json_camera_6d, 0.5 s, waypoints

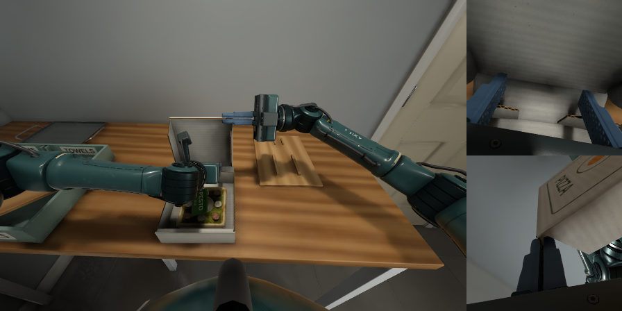R -16 -91 422, -99 3 -13, -1 96 27, 2. L -88 33 523, 4 -8 100, 100 3 -4, 82. Base. Head 0 40. Camera 1329, 0 -77 -64
{"right": {"position": [-0.016, -0.091, 0.422], "rotation": [-0.133, -0.267, 0.954, -0.010, 0.963, 0.268], "gripper": 0.002}, "left": {"position": [-0.088, 0.033, 0.523], "rotation": [0.029, -0.996, -0.083, 0.999, 0.033, -0.037], "gripper": 0.082}, "base": [0.000, 0.000, 0.000], "head": [-0.002, 0.699]}

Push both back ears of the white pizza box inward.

{"right": {"position": [-0.016, -0.091, 0.422], "rotation": [-0.134, -0.269, 0.954, -0.015, 0.963, 0.270], "gripper": 0.000}, "left": {"position": [-0.107, 0.035, 0.497], "rotation": [0.216, -0.974, -0.075, 0.942, 0.228, -0.248], "gripper": 0.020}, "base": [0.000, 0.000, 0.000], "head": [-0.003, 0.699]}
